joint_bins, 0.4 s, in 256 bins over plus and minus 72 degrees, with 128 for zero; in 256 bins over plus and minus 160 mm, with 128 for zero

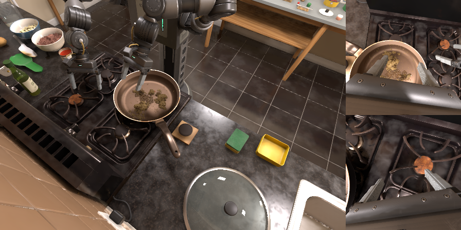R joints 116 0 -110 67 -58 14 -48, 685 17 73, 40 24 -88, 52 -85 0, 110. L joints 141 32 -123 102 -60 13 -29, 613 246 180, 54 -8 -84, -16 -99 -1, 80. Torso joints 599. Camera 963 651 743, -46 -26 -85, -53 84 3

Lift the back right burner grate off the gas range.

123 124 125 120 131 129 125 255 128 128 128 128 128 128 128 186 128
